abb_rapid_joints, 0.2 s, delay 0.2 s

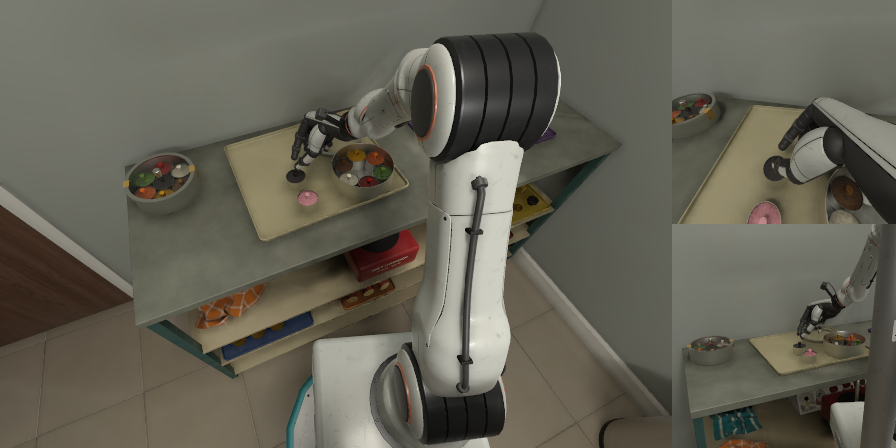R joints -2 26 107 65 42 -72, 667 207 93, -14 55 -82, 97 24 -1, 5, tips 22 47 177, 22 86 178, 9 61 105, -14 57 93, -30 56 85. Torso joints 461. Camera 13 151 716, 56 -4 -82, -8 -100 0
MoveAbsJ [-1.7,26.4,106.9,64.9,42.0,-71.8], vmax, fine, tool0;
g_MoveTo 5.5;
Set_thumb [21.5,47.1,176.9];
Set_index [22.3,86.1,177.8];
Set_middle [9.1,61.5,105.3];
Set_ring [-13.7,56.5,93.3];
Set_little [-30.0,55.7,84.7];
Set_torso [460.9];

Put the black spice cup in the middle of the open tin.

MoveAbsJ [-2.6,27.3,109.3,70.0,40.5,-76.5], vmax, fine, tool0;
Set_thumb [21.5,47.7,176.4];
Set_index [22.1,86.1,177.8];
Set_middle [9.0,61.6,105.1];
Set_ring [-13.8,56.6,93.5];
Set_little [-30.1,55.7,84.7];
